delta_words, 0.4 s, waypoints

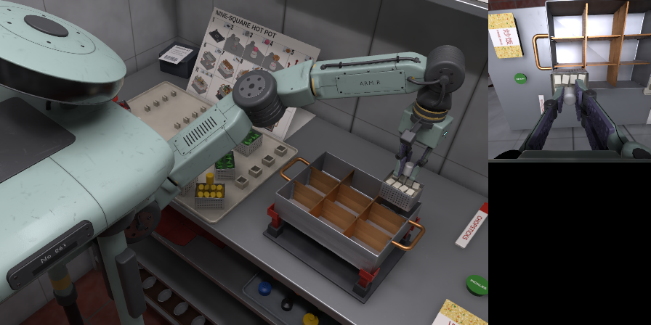R 383 685 764, 0 100 0, -73 0 69, 18. Base. Camera 945, 3 66 75, 100 -4 0

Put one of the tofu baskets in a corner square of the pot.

R right 3 down 23 away 2 tipaway 1 close 7 B500500500
